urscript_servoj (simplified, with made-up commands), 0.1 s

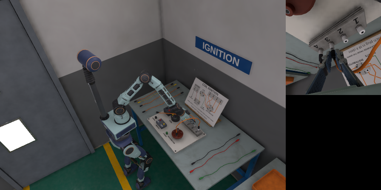R joints 24 42 -25 109 101 23 -104, 508 -397 122, 51 -26 -82, 48 88 2, 14. Torso joints 398. Base. Camera -427 -1193 1518, 39 66 -65, 79 -60 -14
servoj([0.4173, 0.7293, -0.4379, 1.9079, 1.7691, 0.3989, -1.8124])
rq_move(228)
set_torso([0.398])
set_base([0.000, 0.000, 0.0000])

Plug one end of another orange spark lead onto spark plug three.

servoj([0.4187, 0.7437, -0.4372, 1.9049, 1.7962, 0.4038, -1.8368])
rq_move(255)
set_base([0.000, 0.000, -0.0001])
